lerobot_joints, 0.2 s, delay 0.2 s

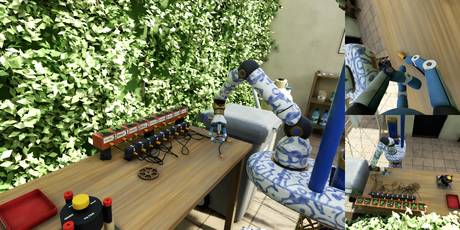R joints -5 43 -30 102 41 81 13, 428 -6 82, -33 53 -78, 41 -66 -63, 24, tips 0 29 102, 13 8 146, -14 8 146. Torso joints 485. Base. Camera -42 1042 602, 58 -75 -32, -78 -62 4
{"j1.pos": -5.4, "j2.pos": 42.7, "j3.pos": -30.1, "j4.pos": 101.8, "j5.pos": 40.8, "j6.pos": 81.1, "j7.pos": 12.6, "grip.pos": 17, "thumb_x.pos": 0.0, "thumb_y.pos": 28.9, "thumb_z.pos": 102.0, "index_x.pos": 13.3, "index_y.pos": 8.1, "index_z.pos": 146.3, "middle_x.pos": -14.1, "middle_y.pos": 7.5, "middle_z.pos": 146.1, "t1.pos": 485.1, "forward.pos": 0.0, "left.pos": 0.0, "turn_left.pos": 0.0}

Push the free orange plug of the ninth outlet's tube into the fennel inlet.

{"j1.pos": -4.7, "j2.pos": 45.3, "j3.pos": -28.9, "j4.pos": 103.1, "j5.pos": 37.9, "j6.pos": 78.2, "j7.pos": 6.6, "grip.pos": 17, "thumb_x.pos": 0.0, "thumb_y.pos": 28.8, "thumb_z.pos": 102.1, "index_x.pos": 13.3, "index_y.pos": 8.0, "index_z.pos": 146.3, "middle_x.pos": -14.0, "middle_y.pos": 7.6, "middle_z.pos": 146.1, "t1.pos": 485.1, "forward.pos": 0.0, "left.pos": 0.1, "turn_left.pos": 0.0}
